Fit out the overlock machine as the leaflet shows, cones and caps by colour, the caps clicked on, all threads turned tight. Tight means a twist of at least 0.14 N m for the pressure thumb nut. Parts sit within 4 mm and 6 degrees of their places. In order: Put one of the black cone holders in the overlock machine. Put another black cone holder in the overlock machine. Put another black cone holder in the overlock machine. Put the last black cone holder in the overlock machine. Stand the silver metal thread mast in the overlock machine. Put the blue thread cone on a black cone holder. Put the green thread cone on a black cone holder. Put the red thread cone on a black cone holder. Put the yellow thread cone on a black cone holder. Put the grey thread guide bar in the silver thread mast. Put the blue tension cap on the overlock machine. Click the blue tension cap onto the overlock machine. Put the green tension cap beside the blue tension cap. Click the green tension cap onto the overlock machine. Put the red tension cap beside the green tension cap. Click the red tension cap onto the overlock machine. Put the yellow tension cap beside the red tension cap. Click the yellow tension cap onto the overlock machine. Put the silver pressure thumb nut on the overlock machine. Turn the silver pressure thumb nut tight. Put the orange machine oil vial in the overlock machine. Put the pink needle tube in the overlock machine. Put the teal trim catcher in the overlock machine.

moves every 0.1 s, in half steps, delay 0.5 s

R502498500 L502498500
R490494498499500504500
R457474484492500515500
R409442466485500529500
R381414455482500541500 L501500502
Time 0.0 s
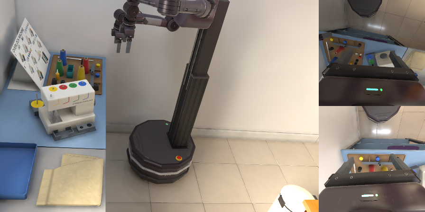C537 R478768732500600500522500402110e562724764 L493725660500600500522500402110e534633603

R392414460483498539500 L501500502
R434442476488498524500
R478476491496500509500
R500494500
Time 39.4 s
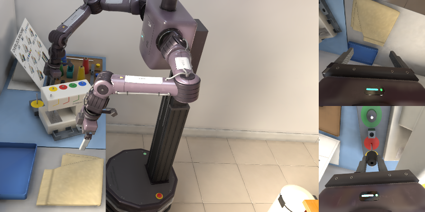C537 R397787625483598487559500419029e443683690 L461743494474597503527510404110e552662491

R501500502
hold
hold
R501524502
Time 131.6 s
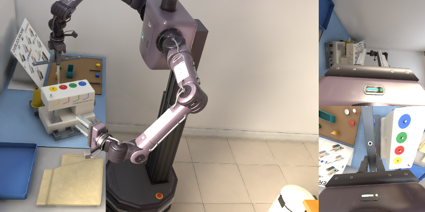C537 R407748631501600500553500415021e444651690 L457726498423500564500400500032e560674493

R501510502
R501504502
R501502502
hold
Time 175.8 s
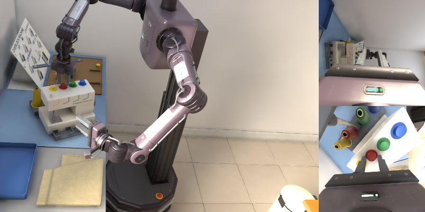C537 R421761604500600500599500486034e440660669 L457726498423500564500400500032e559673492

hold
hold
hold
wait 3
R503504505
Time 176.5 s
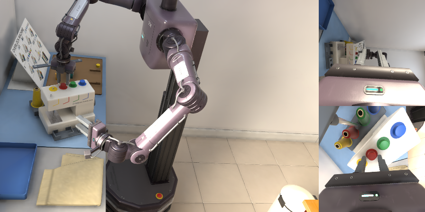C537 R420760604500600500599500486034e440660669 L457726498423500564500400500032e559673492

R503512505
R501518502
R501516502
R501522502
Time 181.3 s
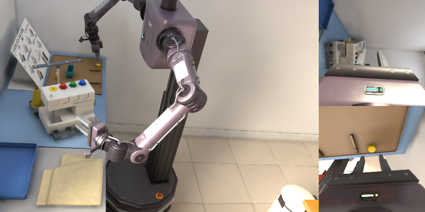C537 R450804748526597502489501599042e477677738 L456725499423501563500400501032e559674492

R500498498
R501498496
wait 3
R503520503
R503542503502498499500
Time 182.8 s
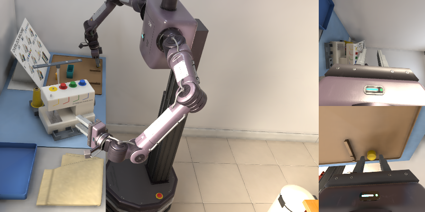C537 R450816747527596503488500599042e472684733 L456726499423501563500400501032e559674492

R502498500500500500460
R500500500500500500464
hold
hold
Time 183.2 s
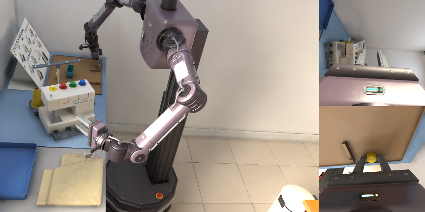C537 R450818747526596503488500599042e471686732 L457725499423500563500400501032e559673492

hold
hold
hold
hold
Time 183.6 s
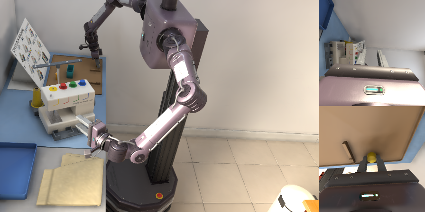C537 R450818747526596503488500599026e471686732 L456725499423500563500400501032e559674492

R502484500
R501464496
R497444479500504502500
R492432457500506500500
R486432437500510500500
R482436422500512500500
R481438415500512498500
R479438415500512498500
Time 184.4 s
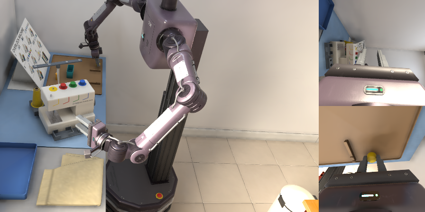C537 R450814747526597503488500599026e472683734 L456725499423500563500400501032e559674492

R481438417498512500500
R481438417498514500500
R481440417500514500500
R481440415500512500500
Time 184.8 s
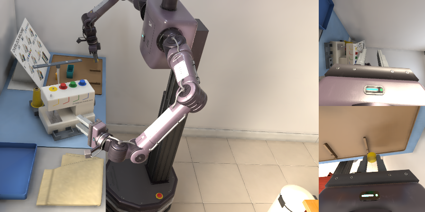C537 R447800734525597502495500600026e477676739 L457725499423500563500400501032e559674492

R481438417500512498500
R481438417499512498500
R481440417498512500500
R481440417500512500500e461482472
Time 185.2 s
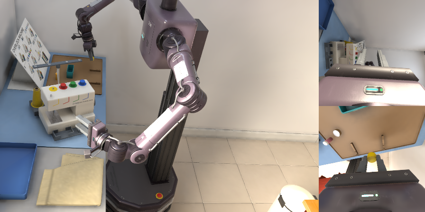C537 R441784713525597499507500600026e477672739 L456725499423500563500400501032e559674492

R481438417500512500500e455466465
R481436417500512500500e454456458
R481438417498512500500e457452457
R481440417498514500500e457446447
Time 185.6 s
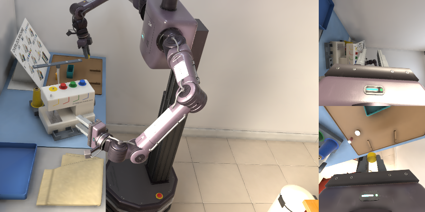C537 R436771694526597496516500599026e471671735 L456726499423500563500400501032e559674492

R481440417500514500500e460452445
R479444415500512500500e460460441
R478458411500514500500e460464433
R475470406500514500500e460474427
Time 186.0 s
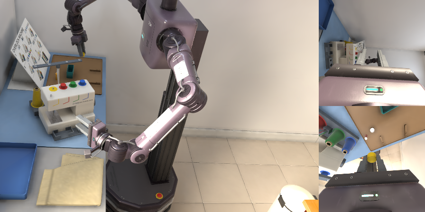C537 R432759678525597494524500597026e464665729 L456725499423500563500400501032e559673492

R476482402498514500500e461490423
R476492400498516500500
R474502401500516502500
R476512404500514502500
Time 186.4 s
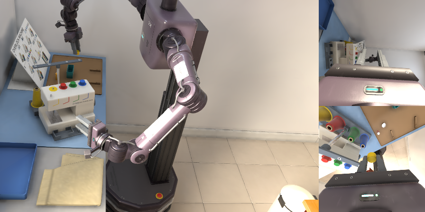C537 R427746659524597492534500594026e455654718 L457725499423500563500400501032e559673492

R477528406498514501500
R478544412498514501500
R478552419500514502500
R479554423500512502500
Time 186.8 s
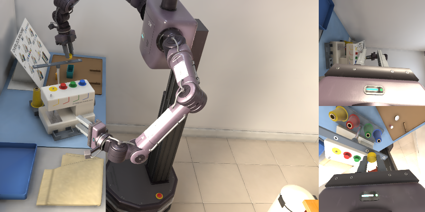C537 R420741634524597489546499589026e445651697 L456726498423500563500400500032e559673492

R483548434500510502500
R488540448500508502500
R492526465500506502500
R496516481498504500500
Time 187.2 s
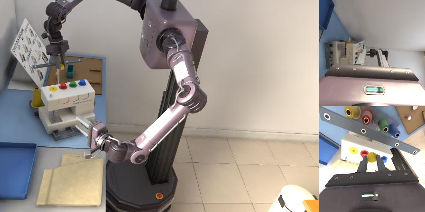C537 R414749613522597486555500584026e441658678 L457726498423500563500400500032e559673492

R500506492498502500500
hold
hold
hold
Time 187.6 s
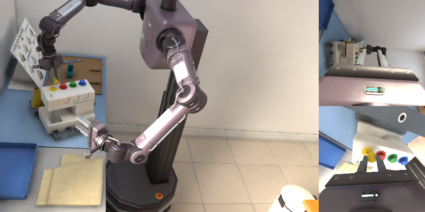C537 R410758600521597485560499580026e440664666 L456726498423500563500400500032e559673492

hold
R501498504
R503498507
hold
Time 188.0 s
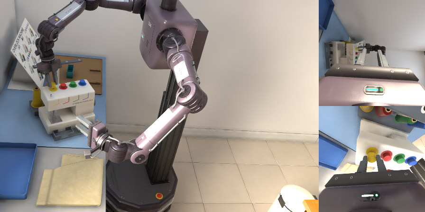C537 R409761596520597484562500579026e441666663 L457726498423500563500400501032e559673492

R503498507
hold
hold
R503500503
R504504501
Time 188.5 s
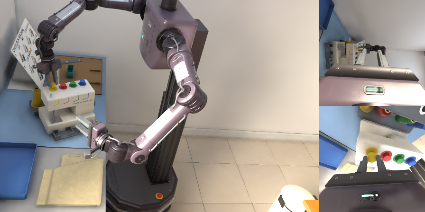C537 R409760597520597484562500579026e441666663 L457726498423500563500400500032e559673492

R506506501
R506508501
R505508503
R503508503
R501508502
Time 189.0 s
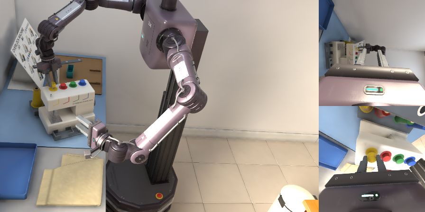C537 R409760597520597484562500579026e441666663 L457726498423500563500400500032e559673492

R501508502
R503506503
R503504503
hold
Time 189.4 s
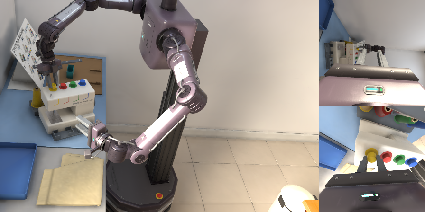C537 R410762597521597484562500579026e441667663 L457726498423500564500400500032e559673492

hold
hold
R503500503500500500510
R503500505500500500508
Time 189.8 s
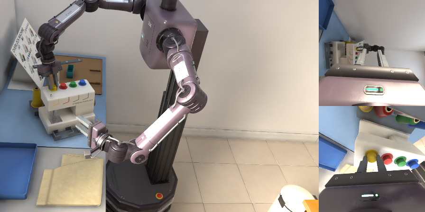C537 R410764597520597484562500579026e441669662 L456726498423500563500400500032e559673492

R503498503
R506486499
R511474496
R508472500
R503480503
R501488504
hold
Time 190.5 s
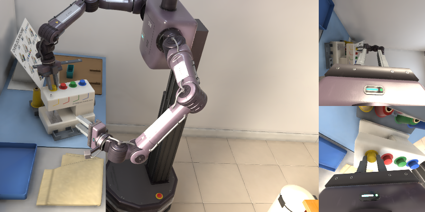C537 R410765597520597484562500579034e441669663 L457726498423500563500400500032e559673492

hold
R501500502500500500474
hold
hold
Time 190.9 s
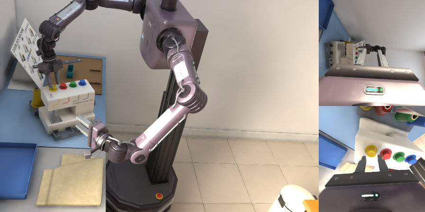C537 R411760596520597484562500579034e441666664 L457726498423500564500400500032e559673492

hold
hold
hold
hold
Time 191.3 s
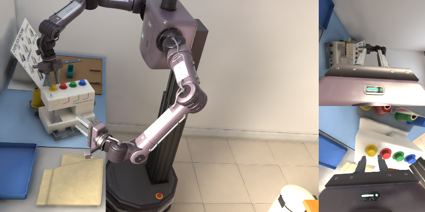C537 R411759596520597484562500579034e441666663 L456726498423500563500400500032e559673492

R503508503
R503516503
R503518505
R503516505
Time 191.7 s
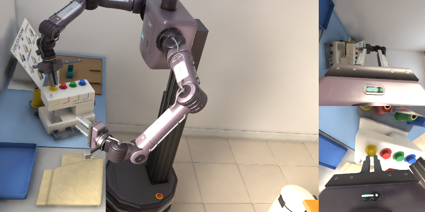C537 R411759596520597484562500579007e441666663 L457726498423500564500400500032e559673492

R503524505
R503528505
R503528505
hold
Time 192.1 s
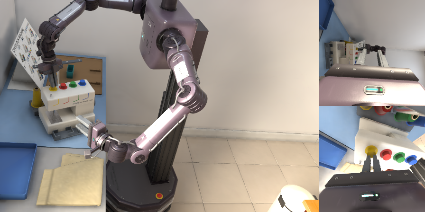C537 R411761596520597484562500578007e441667663 L457726498423500563500400500032e559673492

hold
R503508505
R508488508502498500500
R534470522501488502500
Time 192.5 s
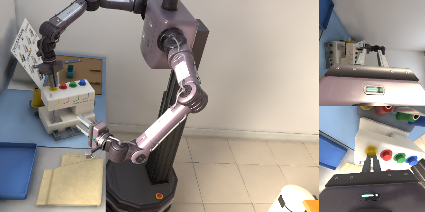C537 R411761596520597484562501578007e441668662 L457725499423500563500400501032e559673492

R563460538501476504500
R582472554503470505500
R588488562503466505500e502474554
R581496565503466505500
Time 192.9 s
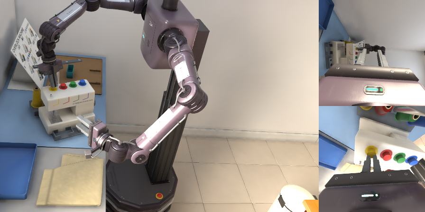C537 R411761596520597484562500579007e441667663 L456726498423500563500400500032e559674492

R574498569503466505533
R567498573503464507500
R561500582503464507500
R551502590501466506500
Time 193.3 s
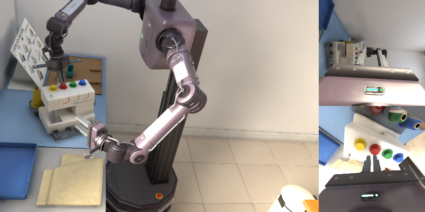C537 R422756603520597489549500587007e440662674 L456726498423500564500400500032e559673492

R541504596501466506500
R525510601501466506500
R511518601501466504500e529496569
R495524600501466506500e534498566
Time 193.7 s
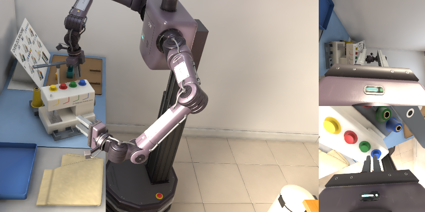C537 R439755617517599496524500597012e442658688 L456726498423500564500400500032e560674493

R483528597501466506500e538510566
R475540589499468506500e540532567
R469554579499470506500e536544558
R469570569499474504500e526548539
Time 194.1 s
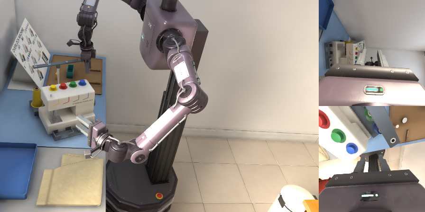C537 R448756638512599500498500600040e447656705 L457725499423500564500400501032e560674493

R470578557499478504500e519548523
R471582551499480504500
R470584548499482506500e505536503
R469582546497482505500e504536501
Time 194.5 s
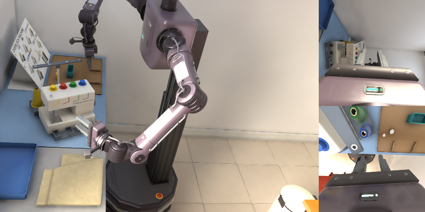C537 R444765660506600502470500596040e458662723 L457725498423500563500400500032e559673492

R469580544497482503500e496536491
R473568537497484503500
R479554530497486503500
R485538521499490504500
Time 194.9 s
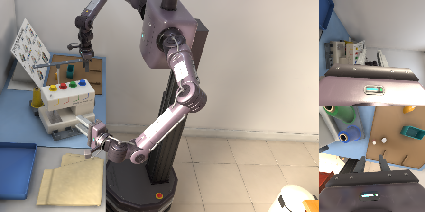C537 R438780672504600502456500590040e461669726 L456726499423500563500400501032e559673492

R490524514500494502500
R496510507
hold
hold
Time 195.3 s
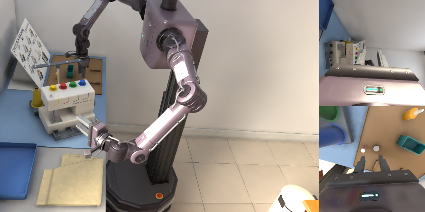C537 R431798681501600501445500583040e461677725 L457725499423500563500400501032e559673492

hold
hold
R502500500
hold
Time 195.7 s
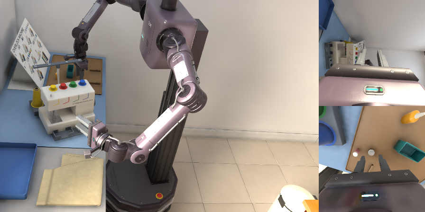C537 R428804684500600500441500580040e460679724 L457725499423500563500400501032e559673492

R502500500
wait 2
R502512500
R504526501
R503540503
R503546503
R502542500
R502534500
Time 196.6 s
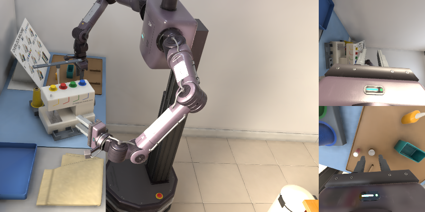C537 R428804684500600500441500581040e460679724 L457725499423500563500400501032e559673492

R502522500
R501510502
R500504502
hold
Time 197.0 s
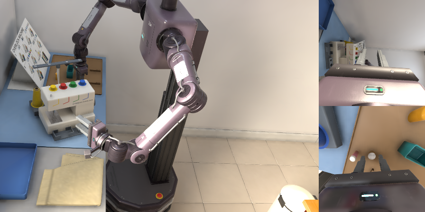C537 R429815684500600500441500580040e457685719 L456726499423500563500400501032e559673492

hold
R502498500500500500460
hold
hold
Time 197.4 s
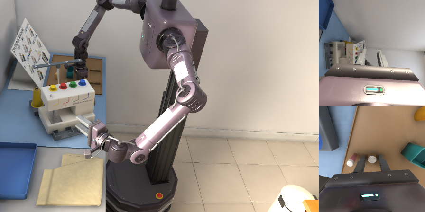C537 R429818684500600500441500580040e457687718 L457725499423500563500400501032e559673492

hold
hold
R501500502
hold
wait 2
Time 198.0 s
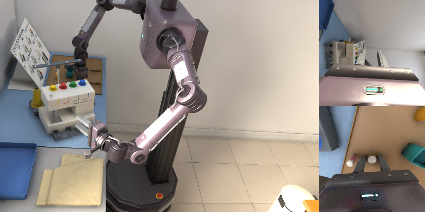C537 R429818684500600500441500580033e457687717 L457726499423500563500400501032e559673492

hold
R501500504
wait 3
R501484502
R504464501500498502500
R510438492500496502500
